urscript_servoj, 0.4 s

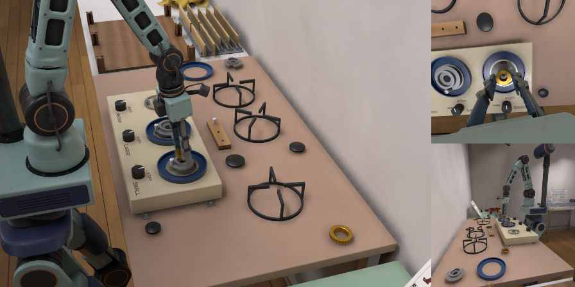R joints -10 10 2 142 -1 22 2, 347 63 132, 11 2 -99, 18 -98 0, 39. Torso joints 398. Base. Camera 125 -1054 966, 22 78 -59, 96 -27 0
servoj([-0.1710, 0.1742, 0.0281, 2.4708, -0.0175, 0.3855, 0.0299])
rq_move(183)
set_torso([0.398])
set_base([0.000, 0.000, 0.0000])

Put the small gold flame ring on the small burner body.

servoj([-0.1700, 0.1805, 0.0300, 2.4733, -0.0143, 0.3807, 0.0283])
rq_move(201)
